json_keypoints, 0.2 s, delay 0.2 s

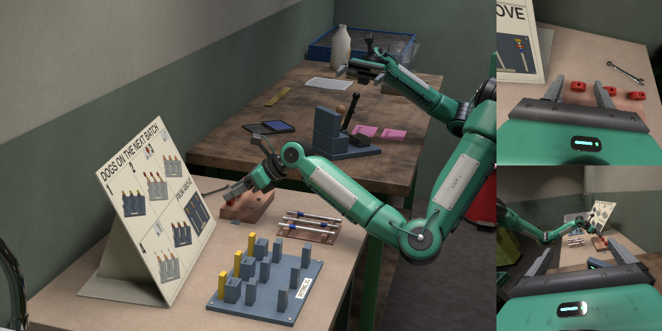R 591 -9 296, -19 98 -7, 98 19 7, 110. L 648 555 69, 76 23 -61, 30 -95 1, 60. Base. Camera -426 2154 812, 51 -79 -33, -83 -56 6
{"right": {"points": [613.6, -127.0, 304.6, 527.6, -21.8, 291.3, 654.9, 3.0, 300.8]}, "left": {"points": [557.6, 527.1, 142.5, 660.3, 516.7, 69.4, 636.4, 593.2, 68.9]}, "base": [0.0, 0.0, 0.000]}

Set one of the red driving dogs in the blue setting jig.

{"right": {"points": [613.4, -127.0, 304.6, 527.5, -21.7, 291.4, 654.8, 3.0, 301.0]}, "left": {"points": [558.4, 527.2, 129.8, 661.2, 516.9, 56.7, 637.3, 593.5, 56.3]}, "base": [0.0, -0.1, 0.000]}
